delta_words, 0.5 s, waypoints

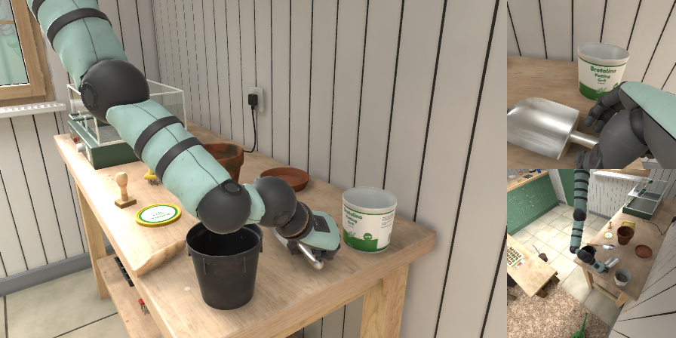R 95 418 654, -13 87 47, 95 -2 31, 34, tips 15 22 125, 23 71 125, 5 72 125, -11 40 66, -27 37 60. Base. Camera 453, -1 36 93, 100 3 0

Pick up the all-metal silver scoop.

R down 6 away 2 tipaway 0 close 7t500505500i500496500m500497500r500500500l500500501 B500500500
